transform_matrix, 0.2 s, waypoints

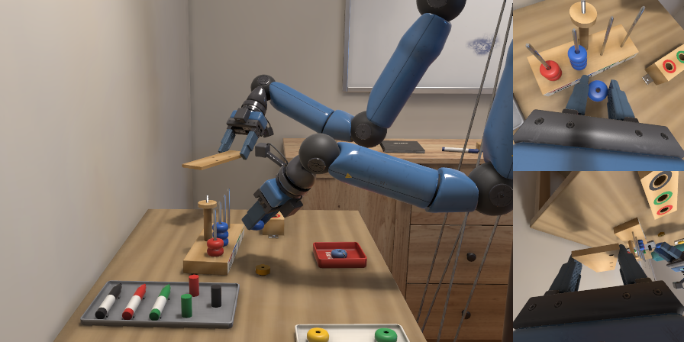R 570 -344 924, 43 55 -71, -79 62 0, 58. L 552 15 851, 46 -52 -71, -75 -66 0, 33. Base. Camera 684 1135 1213, -11 -97 -22, -99 12 0
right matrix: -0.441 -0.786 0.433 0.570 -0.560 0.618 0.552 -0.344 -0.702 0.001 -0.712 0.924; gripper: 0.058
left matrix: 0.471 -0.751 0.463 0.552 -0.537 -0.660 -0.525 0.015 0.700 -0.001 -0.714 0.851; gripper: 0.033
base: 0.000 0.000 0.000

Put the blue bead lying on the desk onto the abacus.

right matrix: -0.440 -0.786 0.434 0.570 -0.559 0.618 0.553 -0.344 -0.703 0.001 -0.711 0.924; gripper: 0.046
left matrix: 0.472 -0.752 0.461 0.575 -0.537 -0.660 -0.526 0.009 0.699 0.000 -0.715 0.895; gripper: 0.025
